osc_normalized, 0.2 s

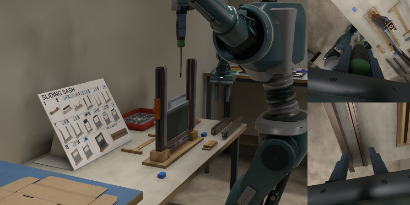R 312 -420 147, -1 -1 -100, 100 2 -1, 42. L 267 180 486, 0 0 -100, 59 -81 0, 29. Base. Camera -308 1478 558, 45 -87 -21, -89 -46 0

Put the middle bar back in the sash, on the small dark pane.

[0.000, 0.006, -0.192, 0.000, 0.000, 0.000, 0.35, 0.000, 0.000, 0.000, 0.000, 0.000, 0.000, 0.99, 0.000, 0.000, 0.000]
